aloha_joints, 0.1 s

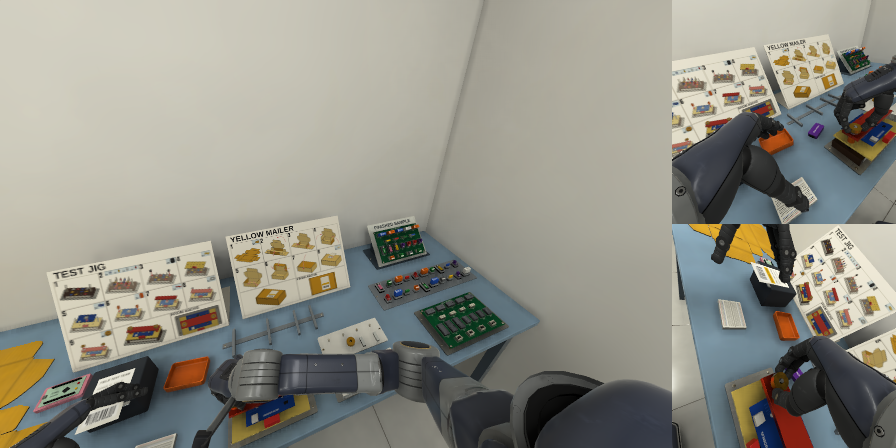R joints 10 43 -78 97 22 -72 36, 407 109 102, 0 0 -100, 75 66 0, 19, tips 14 29 124, 24 64 125, 6 63 125, -10 42 56, -22 42 51. L joints 100 38 -77 95 89 -77 -27, 412 303 147, -1 -56 -83, -94 29 -19, 96, tips 15 12 123, 21 -106 124, 4 -106 125, -13 -107 122, -28 -104 102. Torso joints 651. Base. Camera 118 -30 715, 80 -30 -53, -35 -94 0
[1.747, 0.665, -1.336, 1.651, 1.562, -1.344, -0.473, 1.00, 0.015, 0.012, 0.123, 0.021, -0.106, 0.124, 0.004, -0.106, 0.125, -0.013, -0.107, 0.122, -0.028, -0.104, 0.102, 0.168, 0.751, -1.369, 1.687, 0.384, -1.256, 0.628, 0.20, 0.014, 0.029, 0.124, 0.024, 0.064, 0.125, 0.006, 0.063, 0.125, -0.010, 0.042, 0.056, -0.022, 0.042, 0.051, 0.651, 0.000, 0.000, 0.000]

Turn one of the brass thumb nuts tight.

[1.746, 0.665, -1.335, 1.649, 1.562, -1.344, -0.475, 1.00, 0.015, 0.012, 0.123, 0.021, -0.106, 0.124, 0.004, -0.106, 0.125, -0.013, -0.107, 0.122, -0.028, -0.104, 0.102, -0.055, 0.703, -1.253, 1.641, 0.099, -1.544, 1.101, 0.04, 0.017, 0.044, 0.120, 0.022, 0.056, 0.123, 0.006, 0.057, 0.123, -0.011, 0.042, 0.056, -0.022, 0.042, 0.051, 0.651, 0.000, 0.000, 0.000]
